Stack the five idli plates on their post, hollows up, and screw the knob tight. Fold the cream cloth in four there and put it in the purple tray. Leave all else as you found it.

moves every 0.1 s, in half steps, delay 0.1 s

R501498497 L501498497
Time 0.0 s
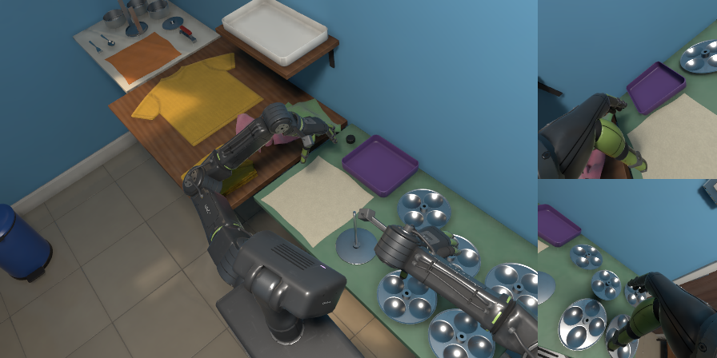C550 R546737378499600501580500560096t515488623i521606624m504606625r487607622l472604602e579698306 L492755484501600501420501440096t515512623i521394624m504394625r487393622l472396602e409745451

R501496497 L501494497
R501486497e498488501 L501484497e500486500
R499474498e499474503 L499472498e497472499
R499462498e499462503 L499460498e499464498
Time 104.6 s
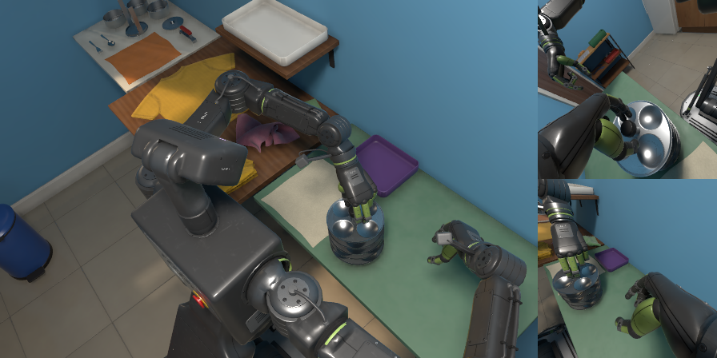C550 R555737383453586518536500593023t515520624i515574626m506543574r490540566l479539559e539694282 L513748421500600501443499582042t514482624i523425625m507425625r490460566l478461559e440687484

L494498499500432500500
L494496499500436500500e499480498
L497498499500438500500e503532505
L500498500501426497500e512572504
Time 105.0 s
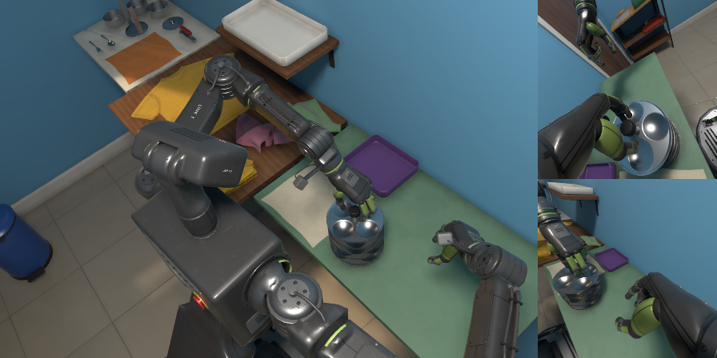C550 R555737383453586518536500593023t515520624i515574626m506543574r490540566l479539559e539694282 L513748421499600500411499546042t514482624i523425625m507425625r490460566l478461559e439683484

L498498501501412497500e530568491
L500496500501400497500
L502496499502392499500
L501498497503388501500e589500435
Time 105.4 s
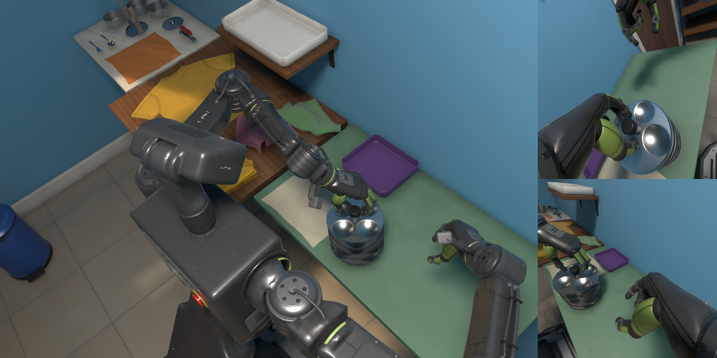C550 R555737383453586518536500593023t515520624i515574626m506543574r490540566l479539559e539693282 L513748421500600499402499479042t514482624i523425625m507425625r490460566l478461559e449693479

L499496498504386500500e590490425
L498498501504386500500e583480417
L498496501503388501500e571488418
L497498502503388501500e557504426
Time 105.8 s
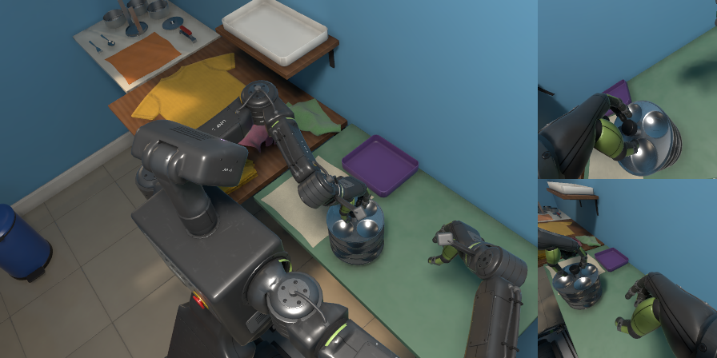C550 R555737383453586518536500593023t515520624i515574626m506543574r490540566l479539559e539695282 L514748420501600499451500413042t514482624i523425625m507425625r490460566l478461559e466690463

L496496500501386502500e548488430
L496496500501408502500e533466444
L497498499503454501500
hold
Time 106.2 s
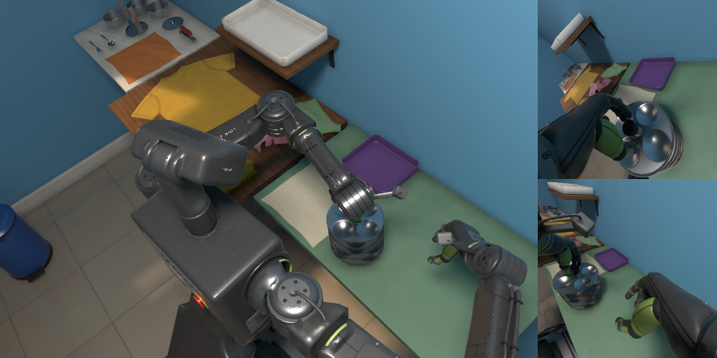C550 R555737383453586518536500593023t515520624i515574626m506543574r490540566l479539559e539694283 L514748421500600500521500402042t514482624i523425625m507425625r490460566l478461559e473687453

L496498500500498500500
hold
hold
L498498501t501490500i500510500m500511500
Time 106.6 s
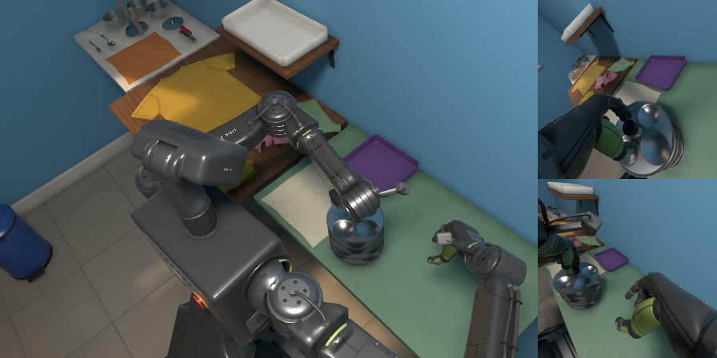C550 R555737383453586518536500593023t515520624i515574626m506543574r490540566l479539559e539694283 L513748421500600501523500403042t514482624i523425625m507425625r490460566l478461559e473687453

L498496501t501489500i500511500m500512500
L498496501t500496500i500504500m500505500
Lt500502500i500502500
Lt501493498i500503499m500505498r500500499
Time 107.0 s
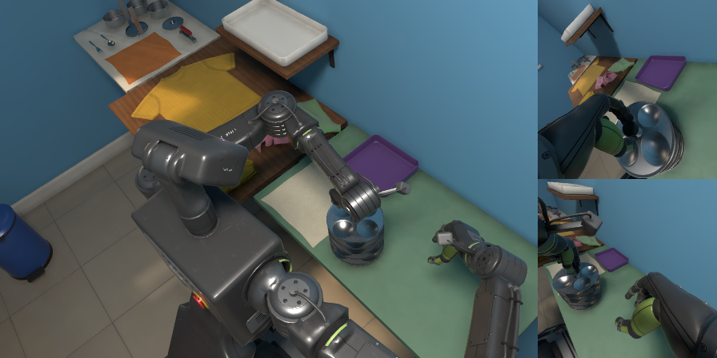C550 R555737383453586518536500593023t515520624i515574626m506543574r490540566l479539559e539694282 L514748421500600500523500403029t515476624i524432625m507432625r490460566l478461559e473687453

L497500499t501483496i499509498m499510497r500500497l501500498
L497502499t502475492i499512496m499513495
L497504499t502477493r500500497l501499497
Lt503477493i498512497m500513496r500500497
Lm500512496r500500497l500500498
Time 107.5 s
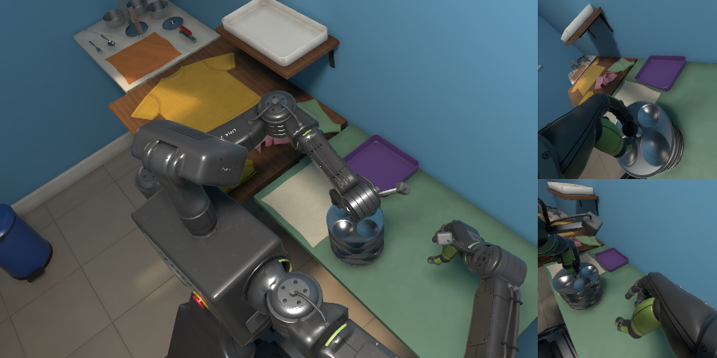C550 R555737383453586518536500593023t515520624i515574626m506543574r490540566l479539559e539694282 L514748421500600501523501403023t514473624i524434625m506434625r490460563l479460556e473687453

L498502501498518501500r500500497l500500498
L497504499498556501500r500500497l500500498
L497504499498584501500
L496504500498594501500r500499498l500499498
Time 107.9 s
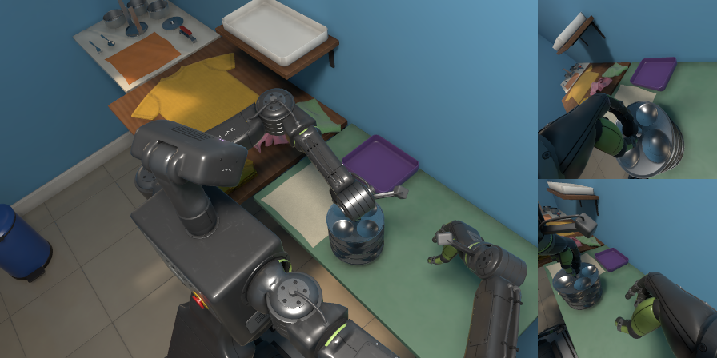C550 R555737383453586518536500593023t515520624i515574626m506543574r490540566l479539559e539694283 L514748421500600500496500400024t515473624i523434625m506435625r490460559l479460554e470684457

L496504500498596501500
L496502500498598501500
L494502499498598501500t501476492r499499498l500499498
L494504499498596501500
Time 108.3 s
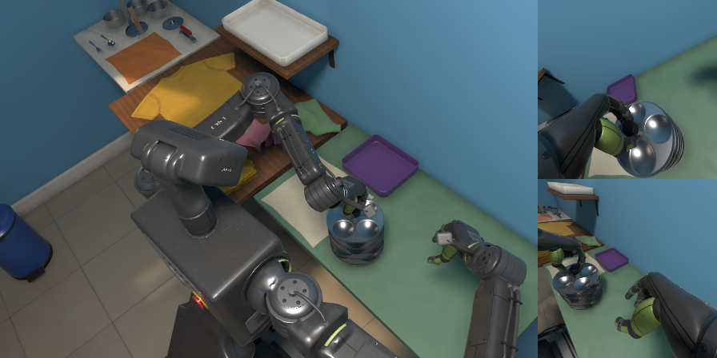C550 R555737383453586518536500593023t515520624i515574626m506543574r490540566l479539559e539694283 L514748421500600500431500428024t516473624i523434625m506435625r490459558l478459552e459681470

L494504499498596501500
L493504497498598501500r500498499
L492504498498598501500
L492504498498598501500
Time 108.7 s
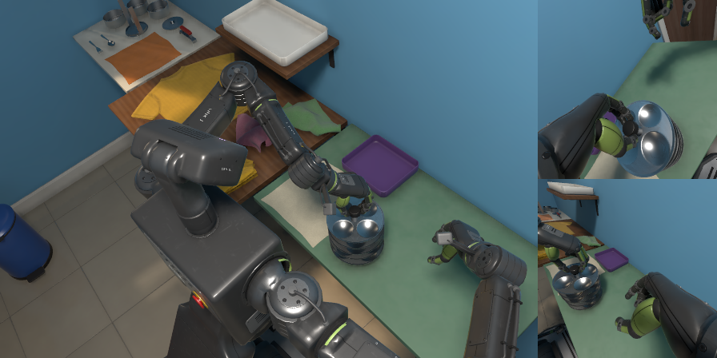C550 R555737383453586518536500593023t515520624i515574626m506543574r490540566l479539559e539694282 L514748421499600500400499491023t516473624i523434625m506435625r490458556l478458551e444681481

L492504498498596501500
L492504498493590504500
L493502497490584506500
L493504497493590504500
